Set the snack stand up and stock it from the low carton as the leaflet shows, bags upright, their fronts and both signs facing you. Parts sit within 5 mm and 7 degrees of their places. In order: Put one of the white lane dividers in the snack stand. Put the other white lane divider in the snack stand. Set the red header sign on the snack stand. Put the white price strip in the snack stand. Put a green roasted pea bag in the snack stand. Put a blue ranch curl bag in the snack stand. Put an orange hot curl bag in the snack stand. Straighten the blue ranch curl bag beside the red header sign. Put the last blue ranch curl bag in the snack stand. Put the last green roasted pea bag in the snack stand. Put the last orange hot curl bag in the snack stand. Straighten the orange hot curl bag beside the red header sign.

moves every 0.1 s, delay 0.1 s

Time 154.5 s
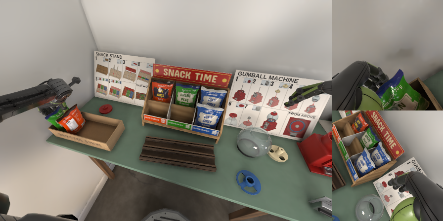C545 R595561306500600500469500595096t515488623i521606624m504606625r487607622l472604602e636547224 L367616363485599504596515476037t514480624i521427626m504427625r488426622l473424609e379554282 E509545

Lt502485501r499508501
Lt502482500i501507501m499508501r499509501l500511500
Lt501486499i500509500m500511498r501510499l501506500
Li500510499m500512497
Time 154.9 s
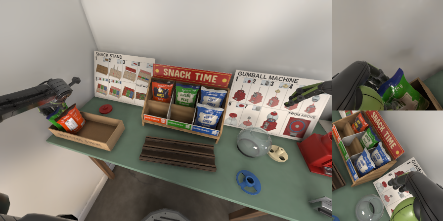C545 R595561306500600500469500595096t515488623i521606624m504606625r487607622l472604602e636547224 L367616363485599504596515476020t516468626i522432627m504434627r486435623l472436609e379554282 E509545

Li499512498m501512497
Li499512497m501510497
hold
Lm500505498
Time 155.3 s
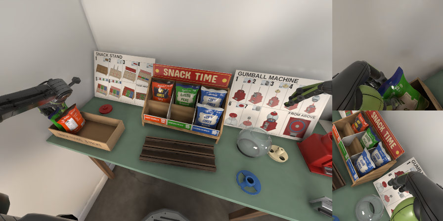C545 R595561306500600500469500595096t515488623i521606624m504606625r487607622l472604602e636547224 L367616363485599504596515476008t516466626i521442626m504444625r488442622l473438609e379554282 E509545

hold
hold
L500495499
L500490499e499495500
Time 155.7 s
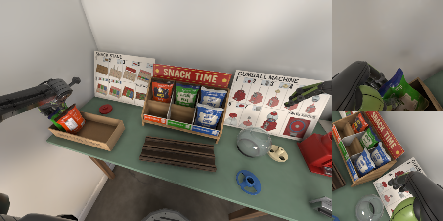C545 R595561306500600500469500595096t515488623i521606624m504606625r487607622l472604602e636547224 L367616363485599504596515476006t516466626i521445625m504445625r488442622l473438609e379554282 E509545

L500482499e498493498
L501474499500501500500e499493496
L501466499500503500500e497492494
L500459498500505500500
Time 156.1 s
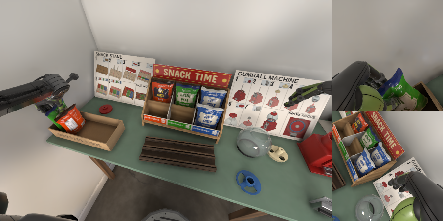C545 R595561306500600500469500595096t515488623i521606624m504606625r487607622l472604602e636547224 L367610363485599504596515475005t516465626i521445625m504445625r488442622l473438609e379552281 E509545

L501453499500508500500
L502452499500511500500
L507455498500514500500
L513461498500517500500
